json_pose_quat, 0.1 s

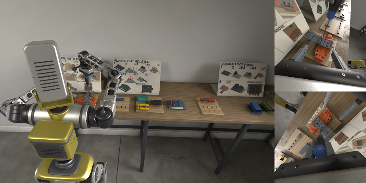R 499 -6 190, 0 0 -100, 56 83 0, 29. L 477 104 87, 23 -79 -57, -96 -28 0, 80. Base. Camera -571 -389 916, 80 0 -60, 3 -100 4
{"right": {"position": [0.499, -0.006, 0.190], "rotation": [0.002, 0.295, 0.956, -0.001], "gripper": 0.029}, "left": {"position": [0.477, 0.104, 0.087], "rotation": [0.278, 0.708, -0.533, 0.371], "gripper": 0.080}, "base": [0.000, 0.000, 0.000]}

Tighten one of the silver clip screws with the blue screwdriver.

{"right": {"position": [0.500, -0.007, 0.190], "rotation": [0.002, 0.059, 0.998, 0.000], "gripper": 0.020}}
